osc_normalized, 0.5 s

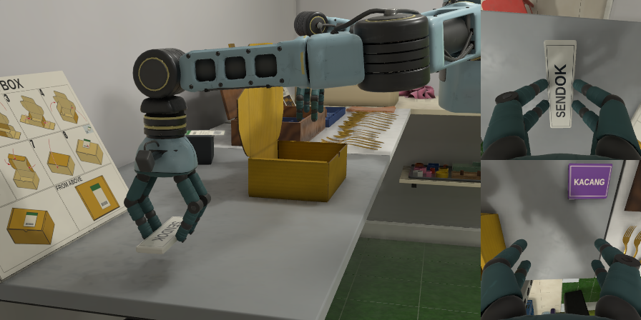R 441 -323 933, 1 -7 -100, 4 -100 7, 98, tips 19 -57 131, 19 57 131, -19 57 131, -19 -57 131. L 490 508 863, 0 0 -100, 100 4 0, 34, tips 19 25 130, 19 -26 131, -19 -25 131, -19 25 131. Base. Camera 128 1350 1139, 28 -94 -19, -96 -29 -1

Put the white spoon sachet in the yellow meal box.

[0.005, 0.002, -0.002, 0.000, 0.000, 0.000, -0.75, 0.000, 0.000, 0.000, 0.000, 0.000, 0.000, 0.000, 0.000, 0.000, 0.000, 0.000, 0.000, 0.006, -0.005, -0.003, 0.000, 0.000, 0.000, 0.65, 0.000, 0.000, 0.000, 0.000, 0.000, 0.000, 0.000, 0.000, 0.000, 0.000, 0.000, 0.000, -0.014, -0.003, 0.000]
